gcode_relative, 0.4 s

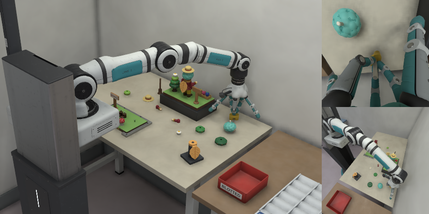R 774 -224 45, 0 0 -100, 88 47 0, 6, tips 0 -12 147, 106 -35 135, 6 8 148, -7 8 149, -109 -35 132. Base. Camera -848 -1222 1176, 64 57 -51, 67 -74 2

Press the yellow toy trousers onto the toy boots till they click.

G91 G1 X-0.6 Y0.4 Z2.0 A0.0 B0.0 C0.0 S11.0
M100 (thumb) 0.0 -4.9 -0.4
M100 (middle) 1.6 3.1 -0.2
M100 (ring) -1.8 3.0 -0.7
